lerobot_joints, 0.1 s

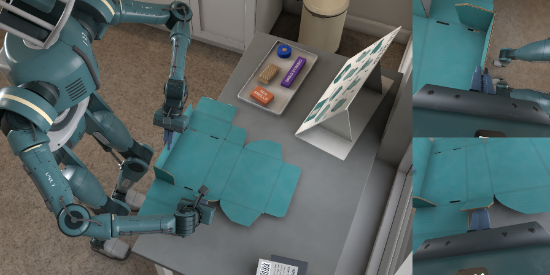R joints 55 39 -71 67 111 -62 100, 533 -157 836, 2 69 -72, 100 -2 0, 0. L joints 59 37 -87 112 71 -57 -22, 351 10 849, -4 -49 -87, -100 9 0, 3. Torso joints 428. Base. Camera 842 -841 2322, -21 52 -83, 95 30 -5
{"right_j1.pos": 55.3, "right_j2.pos": 39.3, "right_j3.pos": -70.6, "right_j4.pos": 66.9, "right_j5.pos": 111.4, "right_j6.pos": -61.5, "right_j7.pos": 100.3, "right_grip.pos": 0, "left_j1.pos": 58.7, "left_j2.pos": 36.5, "left_j3.pos": -87.4, "left_j4.pos": 112.3, "left_j5.pos": 71.2, "left_j6.pos": -57.2, "left_j7.pos": -22.0, "left_grip.pos": 2, "t1.pos": 427.5, "forward.pos": 0.0, "left.pos": 0.0, "turn_left.pos": 0.0}

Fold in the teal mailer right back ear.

{"right_j1.pos": 57.9, "right_j2.pos": 38.1, "right_j3.pos": -75.6, "right_j4.pos": 71.6, "right_j5.pos": 106.7, "right_j6.pos": -55.1, "right_j7.pos": 111.8, "right_grip.pos": 0, "left_j1.pos": 59.3, "left_j2.pos": 33.5, "left_j3.pos": -88.7, "left_j4.pos": 110.7, "left_j5.pos": 69.1, "left_j6.pos": -59.9, "left_j7.pos": -19.9, "left_grip.pos": 0, "t1.pos": 427.1, "forward.pos": 0.1, "left.pos": 0.0, "turn_left.pos": 0.0}
